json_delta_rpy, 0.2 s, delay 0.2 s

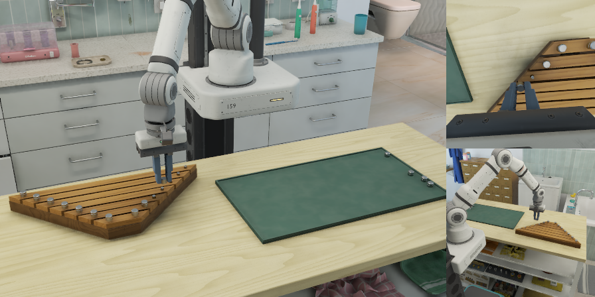R 513 -355 98, 0 1 -100, -1 -100 -1, 14. Base. Camera 1626 -635 746, -83 32 -45, 36 93 1

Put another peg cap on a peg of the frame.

{"arm": {"position": {"x": 0.0, "y": -2.0, "z": 0.0}, "rotation": {"roll": -0.3, "pitch": 0.2, "yaw": 0.0}, "grip": 0.00}}
